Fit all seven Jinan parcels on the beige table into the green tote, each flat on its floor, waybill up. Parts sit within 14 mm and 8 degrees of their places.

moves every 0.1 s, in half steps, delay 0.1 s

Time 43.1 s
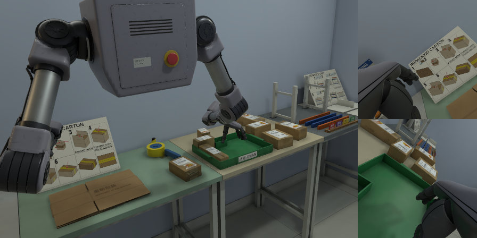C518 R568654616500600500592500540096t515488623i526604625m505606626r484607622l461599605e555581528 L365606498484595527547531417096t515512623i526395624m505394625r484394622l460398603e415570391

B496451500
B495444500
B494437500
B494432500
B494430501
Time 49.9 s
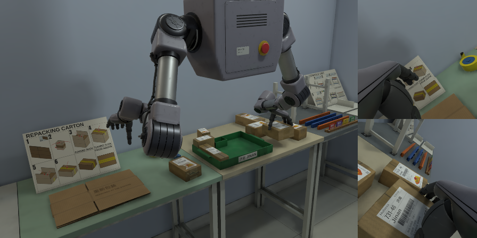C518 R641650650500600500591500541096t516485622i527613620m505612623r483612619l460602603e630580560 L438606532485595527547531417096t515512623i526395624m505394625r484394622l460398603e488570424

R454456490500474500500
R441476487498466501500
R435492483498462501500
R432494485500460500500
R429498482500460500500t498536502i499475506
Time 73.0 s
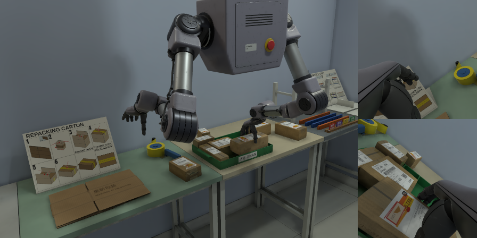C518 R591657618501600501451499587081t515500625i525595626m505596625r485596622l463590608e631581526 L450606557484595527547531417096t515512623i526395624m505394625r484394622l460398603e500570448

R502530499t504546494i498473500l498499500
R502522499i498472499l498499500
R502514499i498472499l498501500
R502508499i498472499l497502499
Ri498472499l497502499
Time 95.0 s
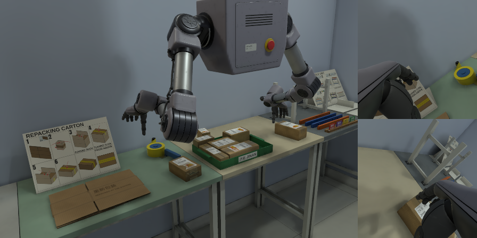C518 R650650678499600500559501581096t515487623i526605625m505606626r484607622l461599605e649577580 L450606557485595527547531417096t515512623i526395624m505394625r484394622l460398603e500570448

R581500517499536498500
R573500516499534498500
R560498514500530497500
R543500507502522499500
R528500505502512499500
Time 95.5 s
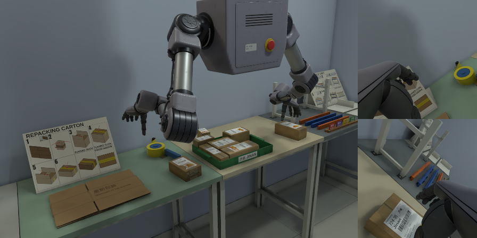C518 R668650683500600500580501560096t515487623i526605625m505606626r484607622l461599605e650574589 L450606557485595527547531417096t515512623i526395624m505394625r484394622l460398603e500570448

R513500502499506498500
hold
R498500501
hold
hold
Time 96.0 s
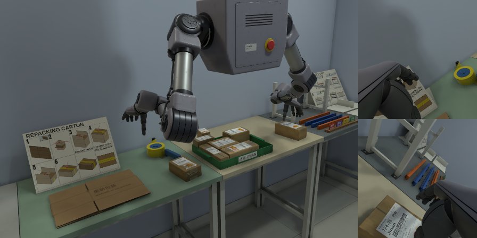C518 R671650683500600499582500557096t515487623i526605625m505606626r484607622l461599605e649574591 L450606557485595527547531417096t515512623i526395624m505394625r484394622l460398603e500570448

R500506500
R500516500
R500530500
R498540501503498500500
R499548498
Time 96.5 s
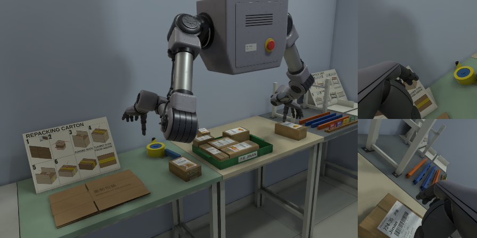C518 R671654683500600499582500557096t515487623i526605625m505606626r484607622l461599605e647575592 L450606557484595527547531417096t515512623i526395624m505394625r484394622l460398603e500570448

R499550498
R500544500
R498532501
R500520500
R500512500
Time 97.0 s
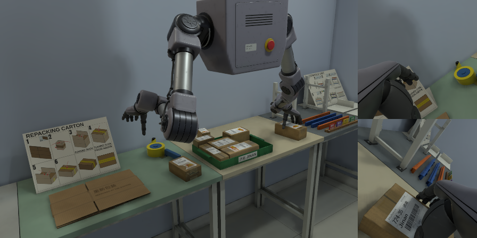C518 R670665683500600500582500558096t515487623i526605625m505606626r484607622l461599605e637578597 L450606557484595527547531417096t515512623i526395624m505394625r484394622l460398603e500570448

hold
hold
hold
Rt500508502i500497501m500497500r500496500l501496502
Rt500510502i500495501m500496500r500495500l501495503
Rm500496500l501495502
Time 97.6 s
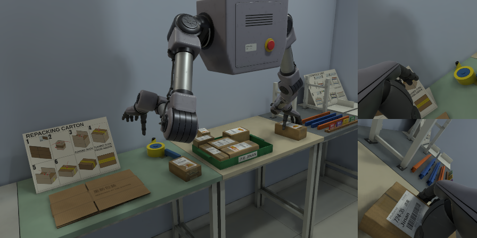C518 R671666683500600500582500558096t515492624i526604625m505604626r484604622l462596606e636578598 L450606557485595527547531417096t515512623i526395624m505394625r484394622l460398603e500570448

Rt500501500i500501500m500496500r500496500l501496501
Rt500499500m500496500r500496500l500498501
Rm500496500r500496500l500498501
Rt500501500m500496499r500496500
Rm500496499r500496500l499502499
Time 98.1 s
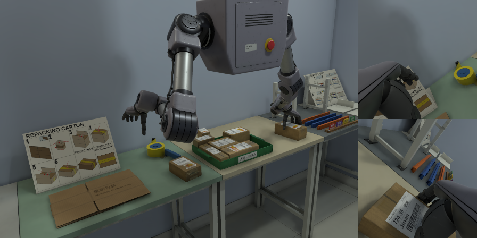C518 R671666683500600501582500558092t515493624i526602626m505597625r485597622l462593608e636578598 L450606557485595527547531417096t515512623i526395624m505394625r484394622l460398603e500570448

Rm500495500r500496500
Rm500494500r500496500
Rt500510502i500497501m500497501r500499500l499502499
Rt501528502i499488503m500494500r500498500
Rt502545498i499480503m500489499r500495500
Rt502549496i499478503m500486499r500493500l499501499
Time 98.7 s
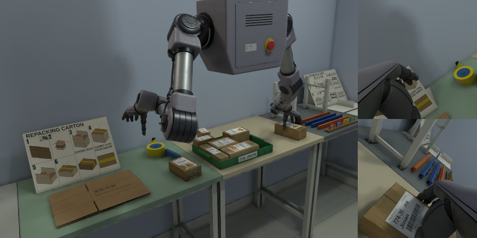C518 R670666683500600501582500558086t515496625i525600626m505594625r485595622l461596606e636578598 L450606557484595527547531417096t515512623i526395624m505394625r484394622l460398603e500570448

R500496500i499479503m500485499
R500490500i499481502r500492500l500499501
R503472500m500484499l501495503
R503446503
R501422502t504546495i499482502l499500500
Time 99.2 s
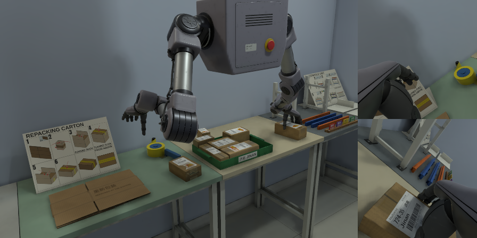C518 R670664683500600501582500557082t514498625i525597627m505595625r485595622l462596606e638578596 L450606557484595527547531417096t515512623i526395624m505394625r484394622l460398603e500570448

R497402500i499482502r500491501l500499500
R484404490
R465422478498502501500i499482502l499500500
R440452462t502546495i499482502r500492500l500498501
R418474449498504501500
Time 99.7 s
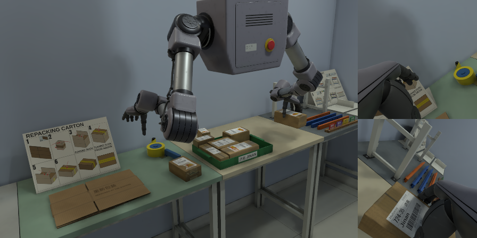C518 R667643681500600501582499557082t516499625i525597627m505595625r485595622l462595607e655571587 L450606557485595527547531417096t515512623i526395624m505394625r484394622l460398603e500570448

R405490440i499482502l500499500
R401498438500504500500
R397500436500504500500i499482502r500491501l500499501
R399500439498506501500
R397498436
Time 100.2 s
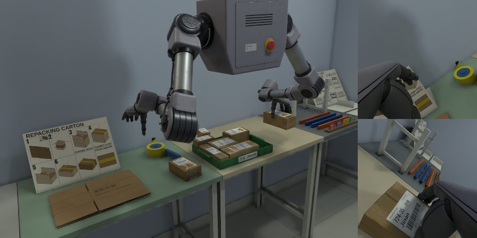C518 R644640666500600501584499554082t516499625i525597627m505595625r485595622l462594607e650578574 L450606557484595527547531417096t515512623i526395624m505394625r484394622l460398603e500570449

R399498436498504501500
R399500436500504500500t501545495i499482502r500492500l499500500
R398500438500506500500
R406498441
R414498447498504501500i499482502l500499501
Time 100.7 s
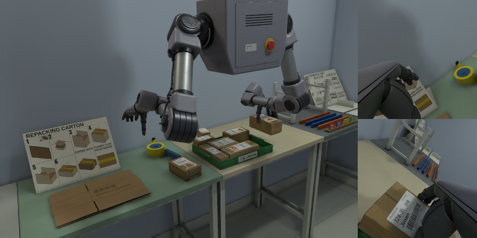C518 R618640649500600501586499550082t515499625i525597627m505595625r485595622l462595607e626590559 L450606557484595527547531417096t515512623i526395624m505394625r484394622l460398603e500571449

R435500459i499482502
R455500473i499482502l500497501
R477498486i500483502l500497501
Ri500483502l500497501
Ri500483502r500491501l499500500
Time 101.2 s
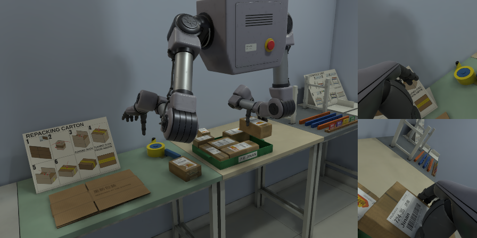C518 R602640639500600501587500549082t515499625i525596627m505595625r485595622l462593608e609592550 L450606557484595527547531417096t515512623i526395624m505394625r484394622l460398603e500570449

R501498502i500483502l499501500
Ri500483502l499500500
Ri500483502r500492500l499498501
R500500500499500498500i500483502l499499500
R501504502i500483502l499498501
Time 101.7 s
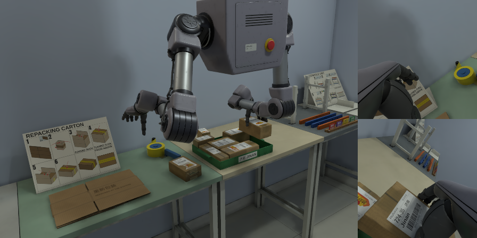C518 R602640639500600501587500549082t515499625i525597627m505595625r485595622l462593607e609592550 L450606557485595527547531417096t515512623i526395624m505394625r484394622l460398603e500570448

R501506502496500498500i500483502l499498501
R501510502495500497500i500483502l499499500
R501512502i500483502l499498501
R502516499i500483502l499499500
R502518499499500498500i500483502r500491501l499500500
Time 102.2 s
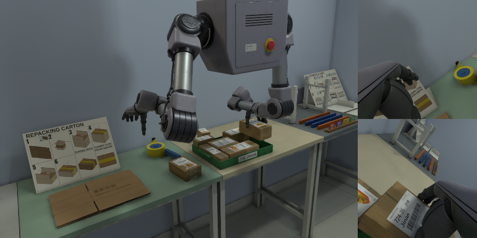C518 R603643639502600498587500549082t515499625i525597627m505595625r485595622l462593608e608592551 L450606557484595527547531417096t515512623i526395624m505394625r484394622l460398603e500570448

R503518500i500483502l498500500
R500516503i500483502l499499500
R501518502i500483502r500492500l499499500
R498518501i500483502l498500500
R498516501i500483502l499499501
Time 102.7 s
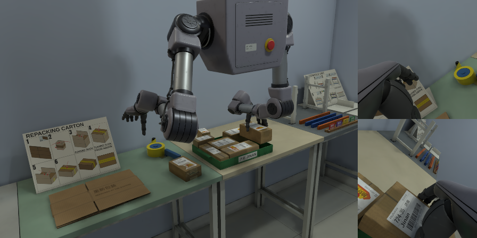C518 R603648639502600497587499549082t515499625i525597627m505595625r485595622l462594607e608592552 L450606557484595527547531417096t515512623i526395624m505394625r484394622l460398603e500570448

R497516503i500483503l499498501
R497518503i500483503r500491501l498499500
R497520503i500481503l498499500
R497524503i500478503l499497501
R500530500t503546496i500479503r500493500l498500500
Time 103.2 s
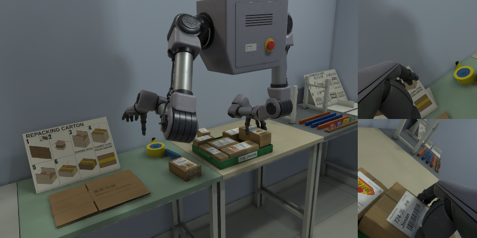C518 R602654639502600497587499549084t515498625i525599626m505594625r485594622l462592608e607592553 L450606557484595527547531417096t515512623i526395624m505394625r484394622l460398603e500570448

R503534500i500480503r500493500l498501500
R504536499i500481502r500493500l498500500
R504532502i500480503l498498501
R501524502i500481502l498498501
R501514502i500481502r500492500l498498500
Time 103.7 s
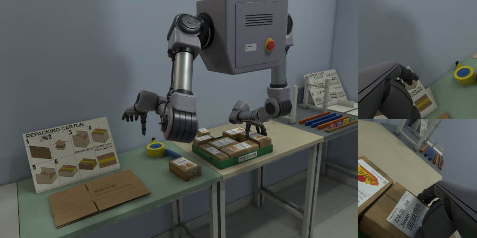C518 R603663640502600497587499549083t515498625i525599627m505594625r485595622l462593608e607592554 L450606557484595527547531417096t515512623i526395624m505394625r484394622l460398603e500570448

R501508502i500481502l498498500
Ri500483502l498500500
Ri500484502l497502499
Ri500484502l497501499
Ri501484502l498498500
Ri501483502l497500500
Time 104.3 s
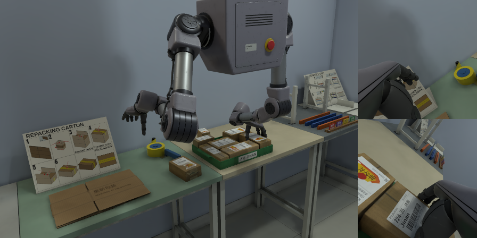C518 R603664640502600497587500549082t516498625i525596627m505594625r485594622l462592608e607592555 L450606557485595527547531417096t515512623i526395624m505394625r484394622l460398603e500570448

R500502500t500524501i500492502m500492500r500496500l499500500
Rt500501500i500500501m500500501r500501500
Rt500499500i500499500m500501500l500501500
Ri500498501r500501500l500500501
Rt500502501m500501500r500501500l500501499
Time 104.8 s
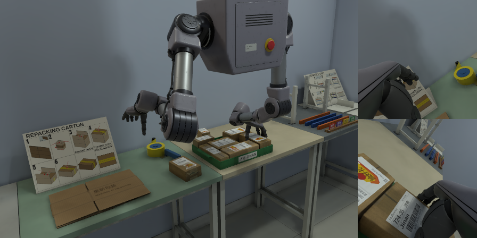C518 R603664640503600497587499549089t515494624i525600626m505595626r485595622l462593607e607592555 L450606557485595527547531417096t515512623i526395624m505394625r484394622l460398603e500570448

Rt500502501i500499500m500502500r500502500l500502499
Rt500498500i500502500m500505500r500506500l499505498
Rt500496499i500504499m500508500r499508500l499506497
Rt500495499i501505499l499506497
Rt500497499i500505498l499503499
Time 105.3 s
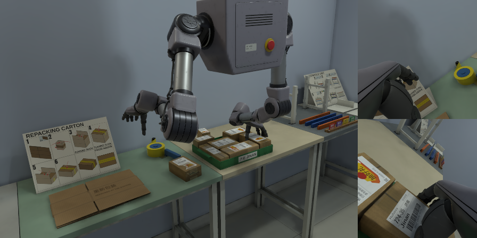C518 R603665640502600497587499549096t515491624i526603625m505602626r484603622l461598605e607592555 L450606557485595527547531417096t515512623i526395624m505394625r484394622l460398603e500570448

Rt500499500l500500501
Rl500500501
hold
hold
Ri500499500m500501499
Rt500505502i500497501m500499500r500496500l500498501
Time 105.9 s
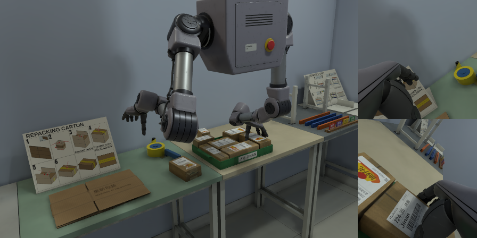C518 R603665640502600497587499549096t515489623i526604625m505604626r484604622l461600605e607592555 L450606557485595527547531417096t515512623i526395624m505394625r484394622l460398603e500570448

Rt500510502i500495501m500498500r500495500l501497501
R499498498t500508502i500498501m500499500
R502490499t501506502i500499500
R502476499t501504502m500501500
R500454500t500501501i500501500
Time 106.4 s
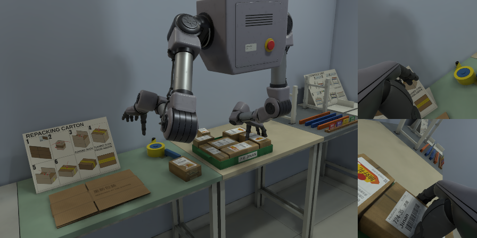C518 R603663640502600497587500549095t515492624i525600626m505603625r485599622l462593607e607592555 L450606557485595527547531417096t515512623i526395624m505394625r484394622l460398603e500570448

R496440501500494500500t499501500i500502499m500499500r500498500l499502499
R491438502500488500500t500496499i501506498m500501500r500505500l499506497
R487452503500480500500t500502500i500502499m500497500r500498500l500500501
R481472506500472500500t500505500i500499499m500495500r500496500
R478488506498464501500i500495499r500496500
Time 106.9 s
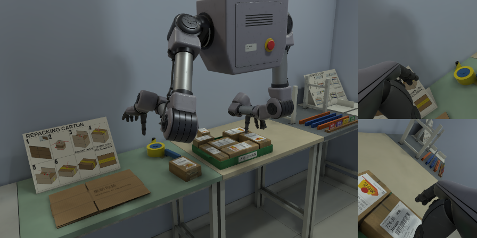C518 R601650640502600498582499558092t515493624i525598627m505602625r485599622l462594607e608592551 L450606557485595527547531417096t515512623i526395624m505394625r484394622l460398603e500570448

R476496505498460501500t500504500m500495500r500496500
R474498507501460502500t500503500i500501498m500495500
R474500507501460502500t500502500i500502499
R474502507501460502500t500502500i500499500m500500499
R475500508501460502500t500509501i500495501m500499500
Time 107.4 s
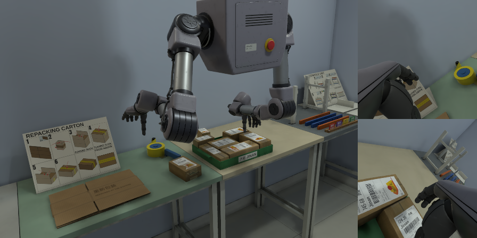C518 R594649642503600498557500582080t515500625i525595626m505594625r485594622l462593607e608591547 L450606557485595527547531417096t515512623i526395624m505394625r484394622l460398603e500570448

R475500508500460503500t500501500i500499500
R477500507500460503500t500498499l500498501
R476500505501460502500t500495499
R474500507501460502500l500499500
R474500507500460503500l500502499
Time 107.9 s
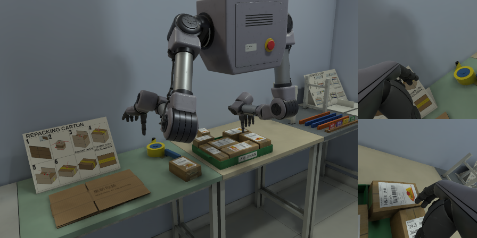C518 R588649644502600499523500597078t515500624i525593626m505594625r485594622l463591608e610591545 L450606557485595527547531417096t515512623i526395624m505394625r484394622l460398603e500570448

R475498508500460503500l500502500
R477500507501460502500l500502500
R474500507501460502500
R474500507500462503500
R475498508500460503500
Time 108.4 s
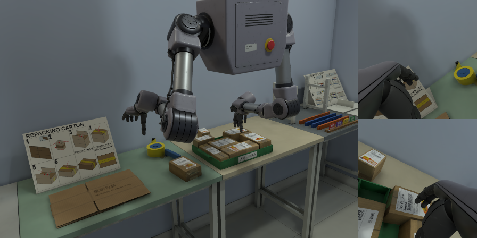C518 R581649646501600500487500599079t515500624i525593626m505594625r485594622l462593608e613591546 L450606557485595527547531417096t515512623i526395624m505394625r484394622l460398603e500570448

R477500507498460501500
R477500507500460500500
R474500507501460502500
R473498508500458503500
R475498508498460501500
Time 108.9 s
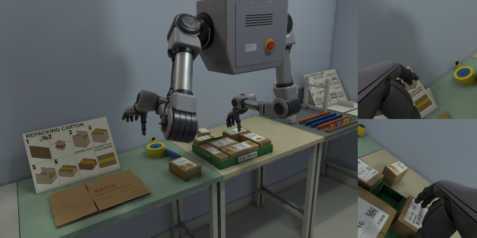C518 R575649647500600501453500588079t515500624i525593626m505594625r485594622l462593608e615591551 L450606557484595527547531417096t515512623i526395624m505394625r484394622l460398603e500570448

R475500508500460500500
R476500505500460500500
R474500507500460500500
R475498508498460501500
R475500508498460501500
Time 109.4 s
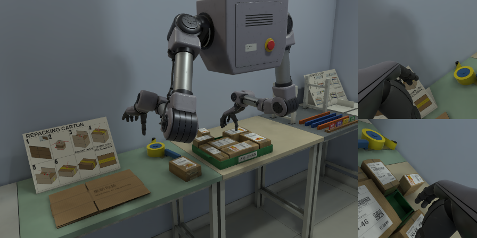C518 R568649649500600501424500565079t515500624i525593626m505594625r485594622l462593608e616592559 L450606557484595527547531417096t515512623i526395624m505394625r484394622l460398603e500570448

R475500508500460500500
R474500507500460500500
R474500507498460501500
R475500508498460501500
R475500508500460500500
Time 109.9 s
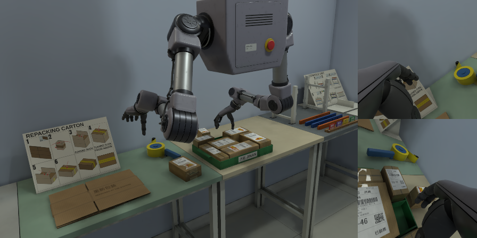C518 R561649651500600500406500534079t515500624i525593626m505594625r485594622l462593608e614592569 L450606557484595527547531417096t515512623i526395624m505394625r484394622l460398603e500570448

R474500507500460500500
R474498507500460500500
R474498507498460501500
R474500507497460500500
R474500507499460498500
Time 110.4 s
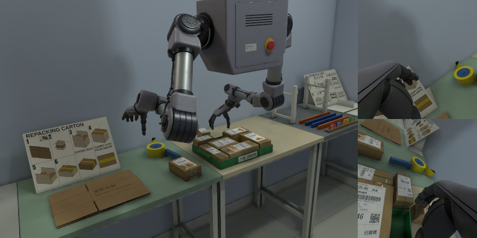C518 R555649653500600500400500498079t515500624i525593626m505594625r485594622l462593608e608590580 L450606557484595527547531417096t515512623i526395624m505394625r484394622l460398603e500570448

R475498508500464500500
R480500507500466500500
R484500506500472500500
R487500503500482500500
R493500501500490500500
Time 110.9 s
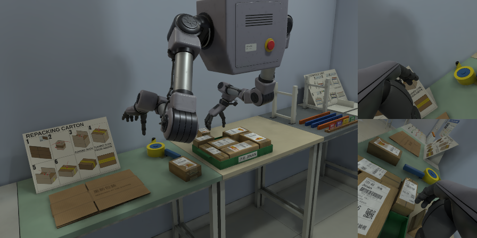C518 R549649655500600500405500469079t515500624i525593626m505594625r485594622l462593608e599588590 L450606557484595527547531417096t515512623i526395624m505394625r484394622l460398603e500570449

hold
hold
B501500500
B509503500
B524508500
B539513500
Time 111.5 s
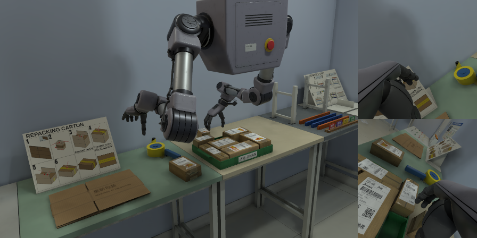C518 R549649655500600500406500467079t515500624i525593626m505594625r485594622l462593608e597587593 L450606557485595527547531417096t515512623i526395624m505394625r484394622l460398603e499570449

B546515500
B545515500
B535512500
B518506500
hold
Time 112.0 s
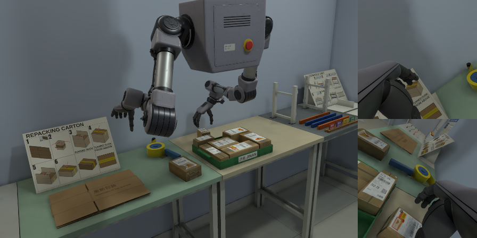C518 R531649670500600500406500467079t515500624i525593626m505594625r485594622l462593608e581587607 L433606572484595527547531418096t515512623i526395624m505394625r484394622l460398603e483570464

hold
R502500499
hold
hold
hold
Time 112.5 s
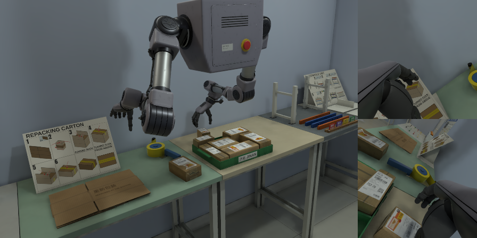C518 R531649670500600500406500467079t515500624i525593626m505594625r485594622l462593608e580587608 L433606572485595527547531417096t515512623i526395624m505394625r484394622l460398603e482570464

R500508500
R500516500
R500528500
R500534500
R500536500
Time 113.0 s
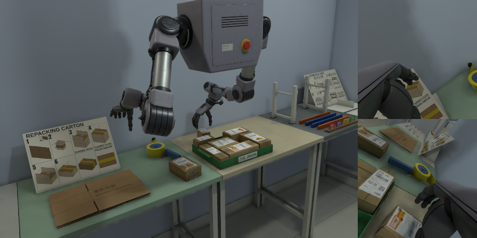C518 R531652670500600500406500467079t515500624i525593626m505594625r485594622l462593608e579587608 L433606572485595527547531417096t515512623i526395624m505394625r484394622l460398603e482570464

R502534499
R500524497
R499514498
R498506501
hold
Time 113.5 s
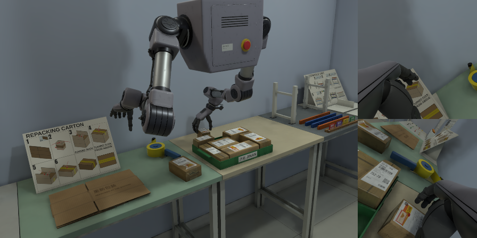C518 R531659670500600500406500467079t515500624i525593626m505594625r485594622l462593608e578586610 L433606572484595527547531417096t515512623i526395624m505394625r484394622l460398603e482570464

hold
hold
Rt500504500i500497500m500497500r500498500l501497501
Rt500506500i500496500m500495500r500496500l501495502
Rt500506500i500496500m500495500r500496500l501495501
Rt500506500i500496500m500495500r500496500l501496500
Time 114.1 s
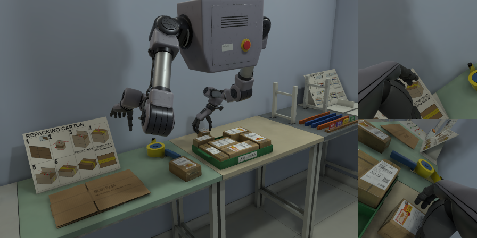C518 R531659670500600500406500467071t515504624i524590626m505590625r485591622l463588609e577586610 L433606573485595527547531417096t515512623i526395624m505394625r484394622l460398603e482570464

Rt500505500i500496500m500495500r500496500l501496500
Rt500505500i500496500m500495500r500496500l501496500
Rt500505500i500496500m500495500r500496500l501496500
Rt500505500i500496500m500495500r500495500l501496500
Rt500504500i500495500m500495500r500495500l501496500
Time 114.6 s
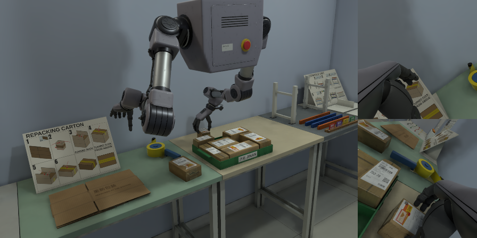C518 R531659670500600500406500467057t515511624i524584626m505582625r486585622l465581610e577586610 L433606573485595527547531417096t515512623i526395624m505394625r484394622l460398603e482570464

Rt500499500i500495500m500499500r500495500l501496500
Ri500495500r500495500l501496500
Rt500509499m500497499r500495500l500499500
Rt501528496i499490499m500493499r500497499
Rt503543488i499482496m500489497r500495499
R500496500t504545486i498479495m500488497
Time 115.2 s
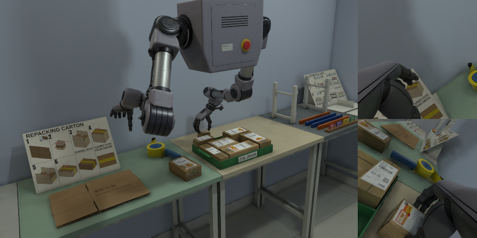C518 R531659670500600500406500467052t515512624i523580626m505580625r486579622l466576610e577586610 L433606573485595527547531417096t515512623i526395624m505394625r484394622l460398603e482570464

R500492500t504545486i498476495m500485497l500499500
R500476500l501498500
R500458500
R500434500t504544485
R502414499
